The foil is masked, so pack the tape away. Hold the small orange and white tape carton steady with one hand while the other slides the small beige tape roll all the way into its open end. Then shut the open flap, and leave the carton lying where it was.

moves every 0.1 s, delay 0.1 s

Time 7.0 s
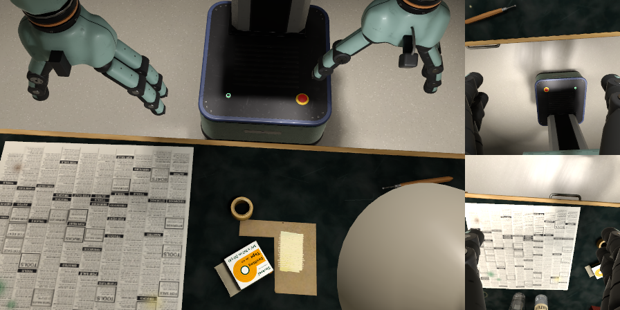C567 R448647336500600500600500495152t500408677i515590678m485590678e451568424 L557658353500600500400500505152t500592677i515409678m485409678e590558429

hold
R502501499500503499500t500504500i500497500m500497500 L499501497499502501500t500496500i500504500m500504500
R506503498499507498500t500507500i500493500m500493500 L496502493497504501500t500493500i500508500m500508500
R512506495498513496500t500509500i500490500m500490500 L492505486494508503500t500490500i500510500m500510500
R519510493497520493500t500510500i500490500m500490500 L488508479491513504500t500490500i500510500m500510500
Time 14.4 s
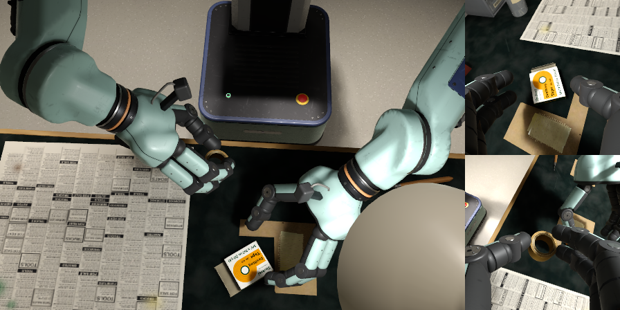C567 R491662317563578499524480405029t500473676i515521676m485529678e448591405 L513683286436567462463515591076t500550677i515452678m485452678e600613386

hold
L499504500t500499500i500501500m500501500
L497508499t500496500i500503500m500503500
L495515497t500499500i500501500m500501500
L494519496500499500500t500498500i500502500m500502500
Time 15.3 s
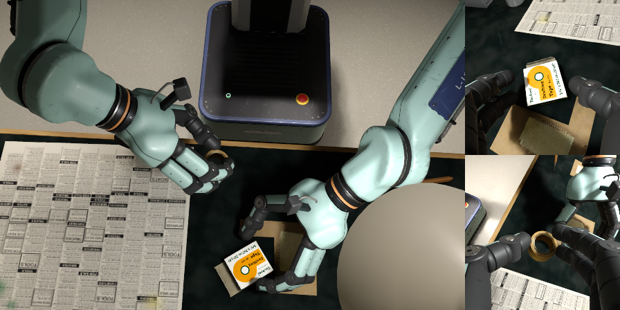C567 R491662317563578499523480405029t500473676i515521676m485529678e448591405 L510694284436567462462515591071t500547676i515454678m485454678e597620384

L499509500
L499506500
hold
hold
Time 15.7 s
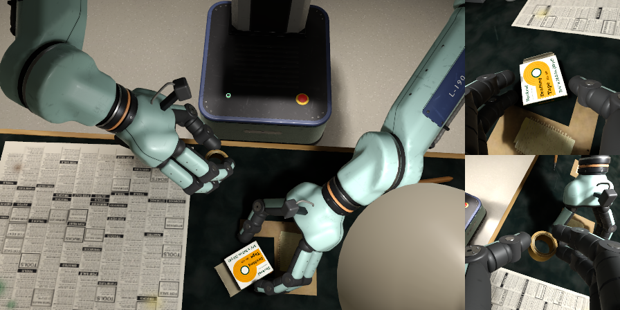C567 R491662317563578499523480405029t500473676i515521676m485529678e448591405 L509698284436567462462515591071t500547677i515454678m485454678e596623383

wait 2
Lt500498500i500502500m500502500
Lt500495500i500505500m500505500
Rt500504500i500501501 Lt500491500i500508500m500508500
Lt500490500i500510500m500510500
Rt500504499 Lt500494500i500505500m500505500
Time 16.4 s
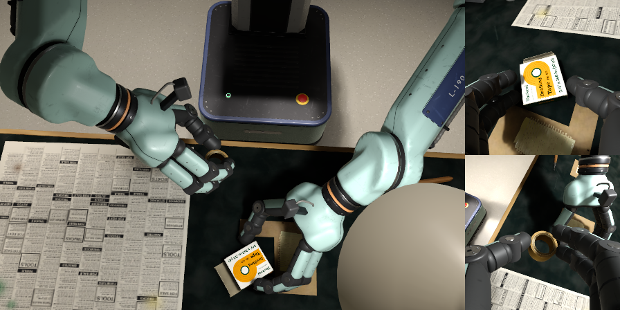C567 R491662317563578499523480405030t500473676i515522676m485529678e448591405 L509698284436567462462515591062t500543677i515458678m485458678e596623383

Rt500506499 Lt500500499i500505500m500500499
Rt500505499m500493499 Lt500497499i500501499m500503499
Rt500504499m500494499 Lt500493498i500503499m500505499
Rt500503499i500501500 L500499500i500503499m500506499
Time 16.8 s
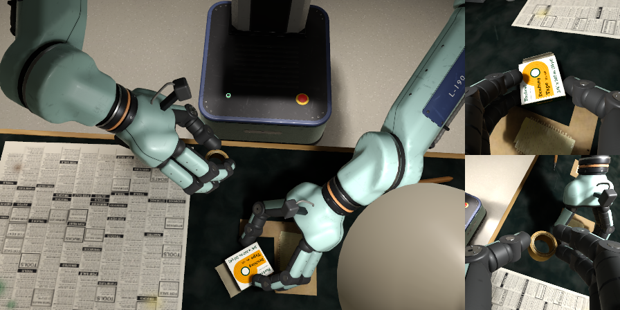C567 R491662317563578499523480405030t500473677i515523677m485529678e448591405 L509698284436567462462515591054t500539677i515465678m485460678e596623383

Rt500502499i500502500m500495498 L500496500
Rm500496499 L501492501m500507499
Rt500502499 L502486503500501501500e507495502
Rt500505499i500499500m500494499 L504481506500503502500e513495503
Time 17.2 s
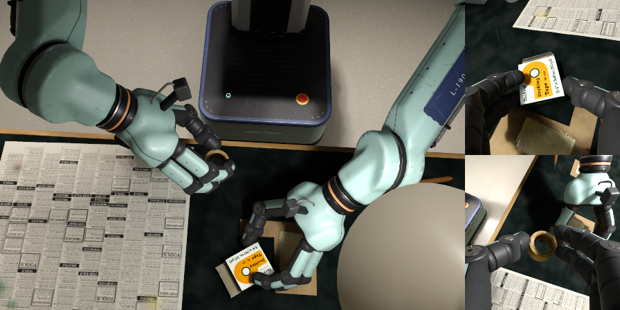C567 R491662317563578499523480405032t500472677i515524677m485529678e448591405 L510696284436567462462515591051t500537676i515467677m485460678e596621384

Rt500506498i500498500m500493498 L510482514499507504500
R502501500m500492498 L516485523498511506500
R506504500 L521489530498514507500
R511506500t500505499 L523490534498516508500
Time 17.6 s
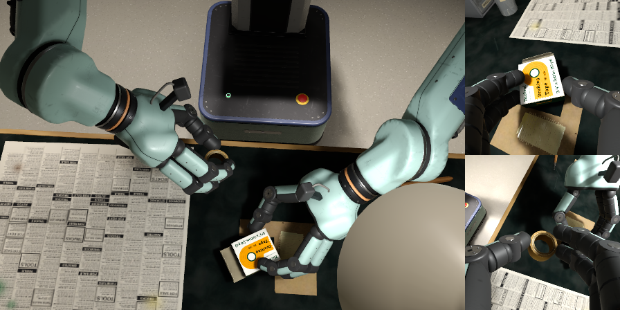C567 R491662317563578499523480405030t500473676i515523677m485529678e448591405 L513689290430563467469515594051t500537676i515467677m485460678e607620386

R516509500m500493498 L523491535498518509500
R519512500500500501500 L523491535498518510500
R520513500t500504499 L522491534498517510500
R519511500i500501500m500494498 L521492532498516509500
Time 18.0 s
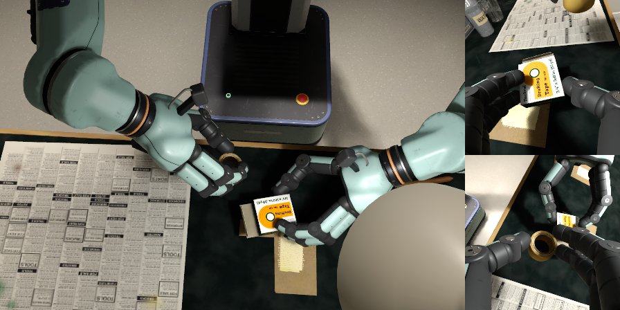C567 R497666317563578499524480405030t500473677i515522677m485529678e451591404 L522685305417553483490516598051t500537676i515467677m485460678e625626390

R514508501t500503499 L515494525499513507500
R508505500m500495499 L510496516499509505500
R504502500m500494499 L504498508
Rt500505499i500499500m500493499
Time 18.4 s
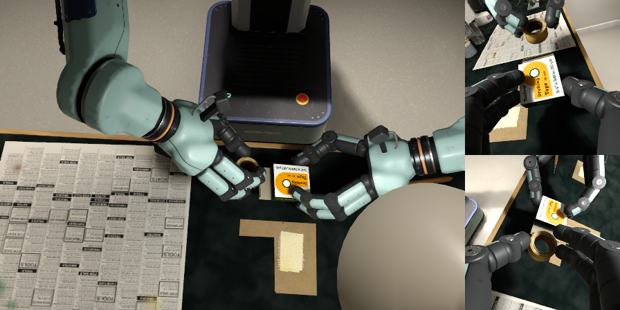C567 R503670317562578499524480405031t500473677i515523677m485529678e453592403 L529682316410544497506519598051t500537676i515467677m485460678e633632394

Rm500492498 L500500500501501500500
hold
R499500500m500493498
Rt500503499i500501500m500494499
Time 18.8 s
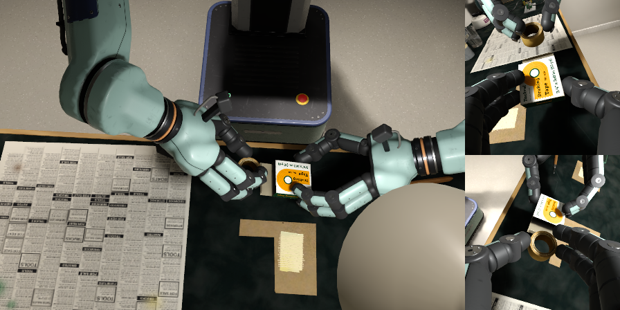C567 R504670317562578499524480405030t500473677i515522677m485529678e454592403 L529681316410544499508518598051t500537676i515467677m485460678e633632394

Ri500502500m500495499 L500500501
R501500500t500502499m500496499
R503502500
R506505499501501500500t500504499m500494498
R509508499501502499500t500506499i500498500m500492498
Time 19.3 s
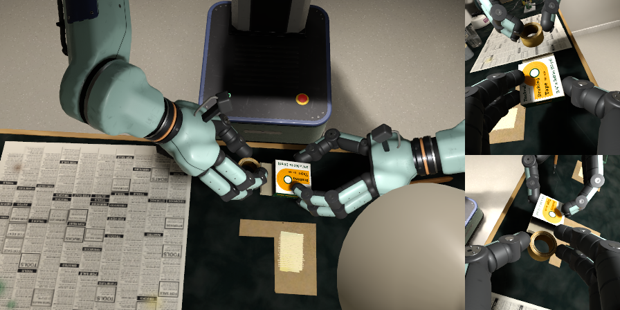C567 R504670317562578499524480405032t500472677i515524677m485529679e454592403 L529682316410544499508518598051t500537676i515467677m485460678e633632394

R509510499501503499500
R507511500t500506498
R505511500m500493499
R506508500t500504499i500501500m500494499
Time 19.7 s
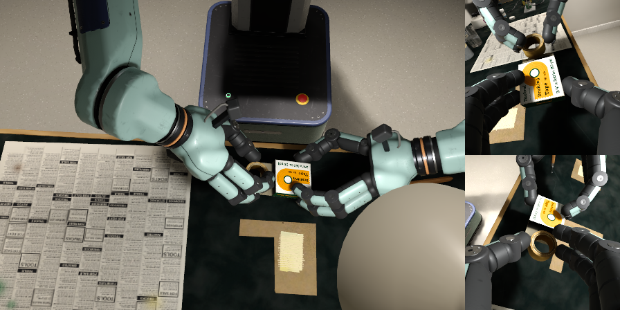C567 R508674316563578498521481404030t500473677i515522677m485528678e455593402 L529681316410544499508518598051t500537676i515467677m485460678e633632394

R507505500t500502499i500502500m500495498
R508502500t500501500
R508502500m500495499
R507501500t500505499i500499500m500493499
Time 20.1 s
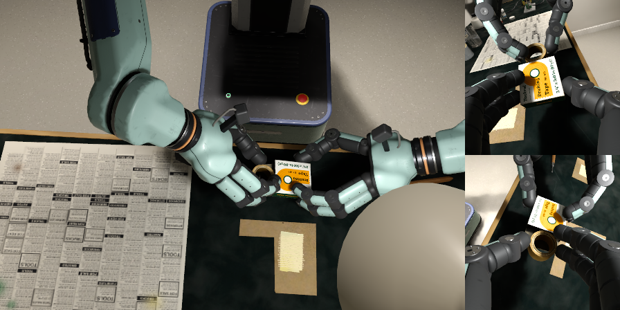C567 R510677316563578498520481404032t500472677i515524677m485529678e456594401 L529682316410544499508518598051t500537676i515467677m485460678e633632394

R506500501t500507498m500493498
Ri500498500
R501500500t500505498m500493498
Rt500504499m500494499
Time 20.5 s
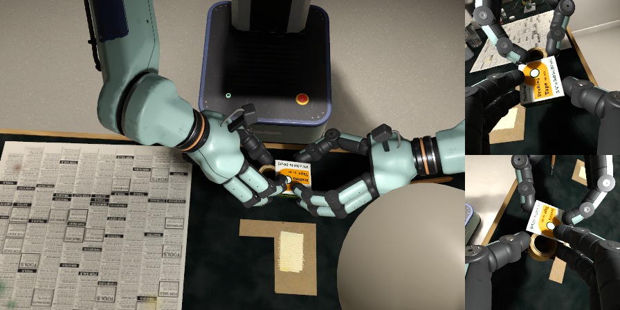C567 R513677316563578498521481404030t500473677i515523677m485529678e457594401 L529682316410544499508518598051t500537676i515467677m485460678e633632394

Ri500501500
hold
Rt500502499m500497499
Rt500500499i500499500m500500499
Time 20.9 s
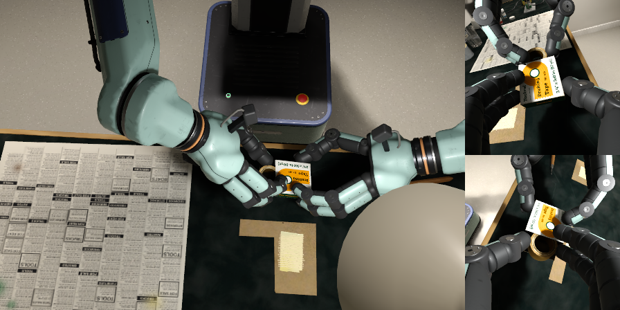C567 R513677316563578498520481404031t500473677i515523677m485529679e457594401 L529682316410544499508518598051t500537676i515467677m485460678e633632394

Rt500499500i500499500m500501500
Ri500501500
Rt500499500m500501500
Rt500499500i500502500m500501500
